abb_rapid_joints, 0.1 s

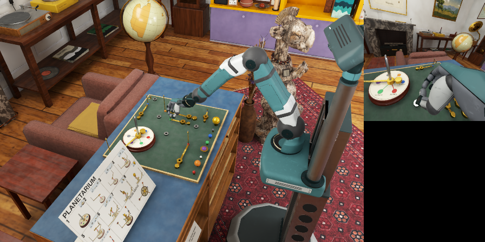R joints 10 28 114 -10 46, 660 -66 169, 37 38 -85, 71 -70 0, 0, tips 18 36 106, 19 54 108, 6 44 75. Torso joints 667. Base. Camera 123 1086 1241, 28 -70 -66, -94 -34 -4
MoveAbsJ [9.6,28.4,114.1,-9.8,46.1], vmax, fine, tool0;
g_MoveTo 0.0;
Set_thumb [17.9,36.1,106.2];
Set_index [19.3,54.1,107.9];
Set_middle [5.8,43.5,74.6];
Set_torso [667.0];
Set_base [0.0,0.0,0.0];

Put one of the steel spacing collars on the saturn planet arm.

MoveAbsJ [9.5,29.2,110.3,-6.7,46.1], vmax, fine, tool0;
g_MoveTo 18.2;
Set_thumb [16.9,24.1,105.2];
Set_index [17.2,71.1,106.9];
Set_middle [5.7,43.6,74.8];
Set_base [0.3,0.0,0.0];
